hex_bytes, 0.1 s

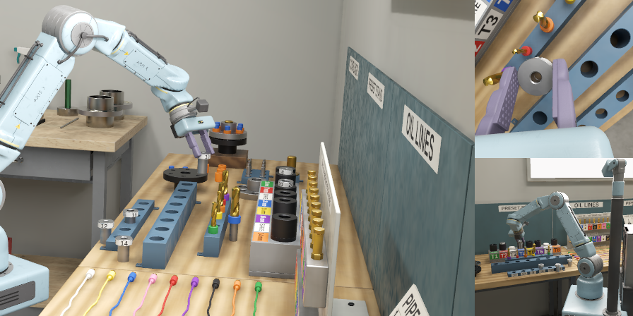R -74 376 1906, 43 82 -38, -66 0 -75, 35. Base. Camera 563, 1 20 98, 100 -6 0

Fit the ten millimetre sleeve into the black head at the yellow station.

9067C7883800800800FFF800800800
